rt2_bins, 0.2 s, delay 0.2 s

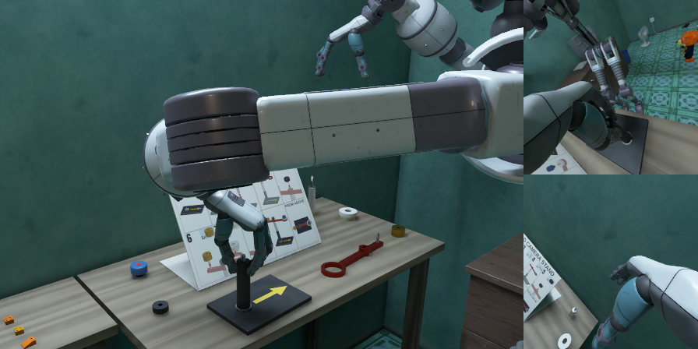R 592 -382 468, 0 0 -100, 100 0 0, 119, tips 21 -14 152, 34 130 154, 9 130 155. L 544 250 123, -1 0 -100, 90 44 -1, 17, tips 30 -40 153, 34 -78 155, 7 -76 154. Camera 33 1043 627, 48 -82 -31, -86 -51 1

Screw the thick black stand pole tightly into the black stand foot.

0 128 128 128 128 128 128 0 128 128 128 128 128 128 128 128 128 128 128 129 128 128 128 218 133 138 131 129 121 130 127 123 130
